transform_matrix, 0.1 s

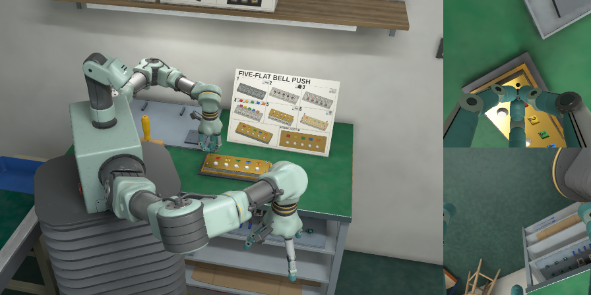R 383 -438 276, 0 0 -100, 0 100 0, 142, tips 0 -82 147, 71 41 147, -71 41 147. L 414 296 65, 0 0 -100, 49 87 0, 4, tips 0 11 146, 8 -4 146, -9 -5 146. Base. Camera -16 -1226 1254, 24 76 -60, 96 -30 0
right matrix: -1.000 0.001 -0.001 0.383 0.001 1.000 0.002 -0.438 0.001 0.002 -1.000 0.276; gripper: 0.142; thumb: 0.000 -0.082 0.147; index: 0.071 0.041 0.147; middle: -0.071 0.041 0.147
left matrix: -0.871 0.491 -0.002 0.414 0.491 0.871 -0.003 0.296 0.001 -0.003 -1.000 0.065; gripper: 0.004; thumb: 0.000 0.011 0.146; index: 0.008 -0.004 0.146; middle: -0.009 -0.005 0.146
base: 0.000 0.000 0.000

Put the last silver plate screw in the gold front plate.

right matrix: -1.000 0.001 0.000 0.383 0.001 1.000 0.001 -0.438 0.000 0.001 -1.000 0.276
left matrix: -0.871 0.491 -0.002 0.414 0.491 0.871 -0.002 0.297 0.001 -0.003 -1.000 0.065; gripper: 0.000; thumb: 0.000 0.005 0.143; index: 0.001 0.000 0.142; middle: -0.002 0.000 0.142
base: 0.000 0.000 -0.001
